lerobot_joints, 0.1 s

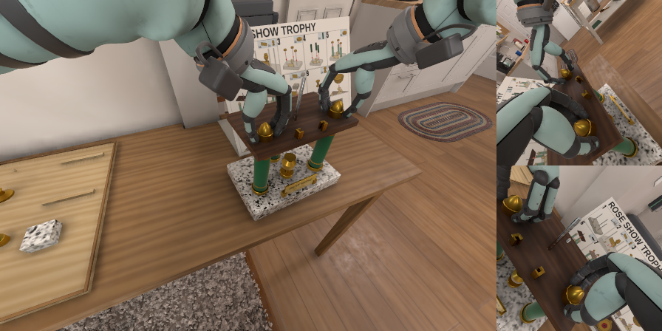R joints 115 75 -57 101 122 -88 43, 621 -162 190, 0 -1 -100, 78 63 0, 25, tips 8 20 104, 21 57 105, 5 58 105. L joints 131 54 -71 102 120 -78 47, 554 -27 189, 0 0 -100, -56 83 0, 26, tips 15 -19 105, 20 -58 105, 4 -57 105. Torso joints 43. Base. Head 0 21. Camera 320 -1 367, 67 0 -74, 0 -100 0
{"right_j1.pos": 115.1, "right_j2.pos": 75.3, "right_j3.pos": -57.4, "right_j4.pos": 100.5, "right_j5.pos": 121.5, "right_j6.pos": -88.1, "right_j7.pos": 42.6, "right_grip.pos": 31, "right_thumb_x.pos": 8.1, "right_thumb_y.pos": 20.2, "right_thumb_z.pos": 103.9, "right_index_x.pos": 20.9, "right_index_y.pos": 56.8, "right_index_z.pos": 104.9, "right_middle_x.pos": 4.9, "right_middle_y.pos": 58.1, "right_middle_z.pos": 104.8, "left_j1.pos": 131.0, "left_j2.pos": 54.3, "left_j3.pos": -70.7, "left_j4.pos": 101.7, "left_j5.pos": 119.6, "left_j6.pos": -77.6, "left_j7.pos": 47.4, "left_grip.pos": 32, "left_thumb_x.pos": 14.5, "left_thumb_y.pos": -19.2, "left_thumb_z.pos": 104.5, "left_index_x.pos": 20.4, "left_index_y.pos": -57.8, "left_index_z.pos": 105.0, "left_middle_x.pos": 3.7, "left_middle_y.pos": -57.1, "left_middle_z.pos": 105.0, "t1.pos": 43.1, "forward.pos": 0.0, "left.pos": 0.0, "turn_left.pos": 0.0, "pan.pos": -0.1, "tilt.pos": 21.4}

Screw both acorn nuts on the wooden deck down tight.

{"right_j1.pos": 115.2, "right_j2.pos": 75.3, "right_j3.pos": -57.4, "right_j4.pos": 100.6, "right_j5.pos": 121.6, "right_j6.pos": -88.2, "right_j7.pos": 42.8, "right_grip.pos": 28, "right_thumb_x.pos": 13.1, "right_thumb_y.pos": 23.2, "right_thumb_z.pos": 103.9, "right_index_x.pos": 19.9, "right_index_y.pos": 55.8, "right_index_z.pos": 104.9, "right_middle_x.pos": 4.9, "right_middle_y.pos": 56.1, "right_middle_z.pos": 104.8, "left_j1.pos": 131.2, "left_j2.pos": 54.2, "left_j3.pos": -70.8, "left_j4.pos": 101.6, "left_j5.pos": 119.8, "left_j6.pos": -77.7, "left_j7.pos": 47.5, "left_grip.pos": 28, "left_thumb_x.pos": 12.5, "left_thumb_y.pos": -22.2, "left_thumb_z.pos": 104.5, "left_index_x.pos": 20.4, "left_index_y.pos": -55.8, "left_index_z.pos": 105.0, "left_middle_x.pos": 5.7, "left_middle_y.pos": -55.1, "left_middle_z.pos": 105.0, "t1.pos": 43.1, "forward.pos": 0.0, "left.pos": -0.1, "turn_left.pos": 0.0, "pan.pos": 0.0, "tilt.pos": 21.5}
